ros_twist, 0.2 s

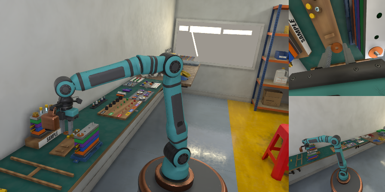R 689 227 911, 0 0 -100, -92 39 0, 31. Base. Camera 435 1218 1442, -11 -94 -32, -99 9 6

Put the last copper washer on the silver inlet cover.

twist: {linear: {x: -0.214, y: -0.094, z: 0.175}, angular: {x: 0.00, y: 0.00, z: 0.00}}
gripper: {position: 0.027}
cmd_vel: {linear: {x: 0.000, y: 0.000}, angular: {z: 0.00}}
